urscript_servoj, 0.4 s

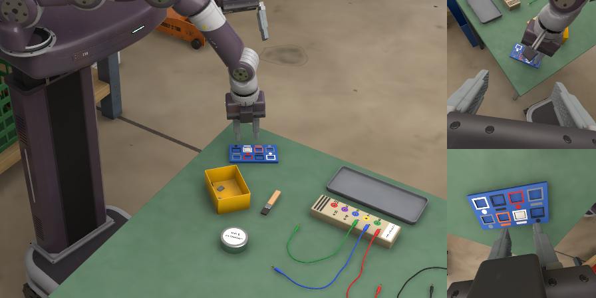R joints -40 74 2 69 13 32 76, 440 168 51, -2 14 -99, -72 -69 -8, 36. L joints 49 14 25 138 97 41 2, 330 275 241, 57 -34 -74, -53 -84 -2, 94. Torso joints 839. Camera 1389 -1011 1204, -51 59 -62, 74 67 2
servoj([-0.7036, 1.2856, 0.0281, 1.2049, 0.2255, 0.5553, 1.3204]) # right
rq_move(158) # right
servoj([0.8526, 0.2483, 0.4325, 2.4118, 1.6973, 0.7243, 0.0371]) # left
rq_move(0) # left
set_torso([0.839])

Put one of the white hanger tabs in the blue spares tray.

servoj([-0.6990, 1.0569, 0.1719, 1.4464, 0.5396, 0.2447, 0.9836]) # right
rq_move(115) # right
servoj([0.8519, 0.2491, 0.4318, 2.4107, 1.6974, 0.7237, 0.0384]) # left
